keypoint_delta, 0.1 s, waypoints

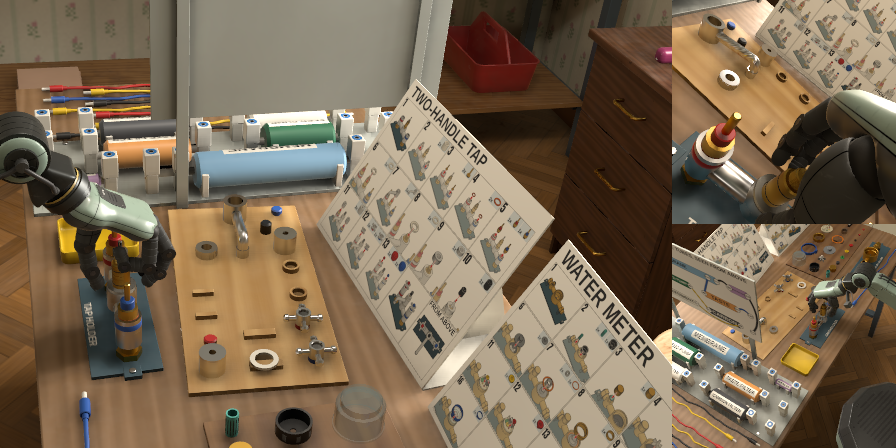R -225 840 1106, 0 100 0, 93 0 38, 49, tips 20 22 149, 31 90 151, 8 90 150, -13 49 79. Base. Camera 929, 5 55 83, 100 -9 0

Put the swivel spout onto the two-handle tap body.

R500440510496500498504500502t500499500i500501500m500501500r500500500 B499500500
